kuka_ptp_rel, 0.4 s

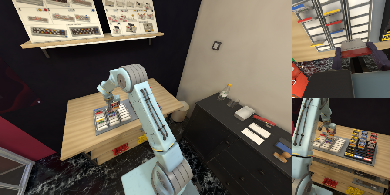R joints -6 40 14 91 -30 49 16, 630 144 178, 17 0 -99, -1 -100 0, 57. Torso joints 584. Base. Camera 15 146 740, 67 -35 -65, -46 -89 0

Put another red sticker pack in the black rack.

PTP_REL {A1 12.06, A2 -4.16, A3 2.97, A4 6.26, A5 0.73, A6 -3.15, A7 -8.14}
GRIP(54.9)
